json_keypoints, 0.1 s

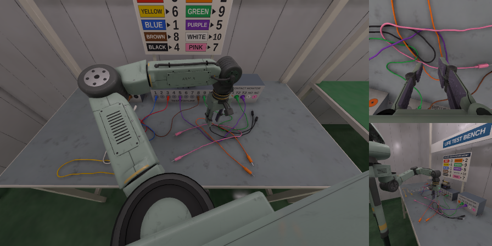R 540 -269 75, 1 0 -100, -2 100 0, 36. Base. Head -18 52. Camera 227 -23 527, 59 -19 -79, -31 -95 0
{"arm": {"points": [539.3, -268.8, 194.9, 541.1, -297.1, 75.0, 539.7, -240.9, 74.9]}, "base": [0.0, 0.0, 0.000], "head": [-0.315, 0.906]}

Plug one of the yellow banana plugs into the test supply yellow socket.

{"arm": {"points": [528.1, -267.6, 188.0, 529.0, -295.4, 67.9, 525.7, -239.3, 68.1]}, "base": [0.1, 0.0, 0.000]}
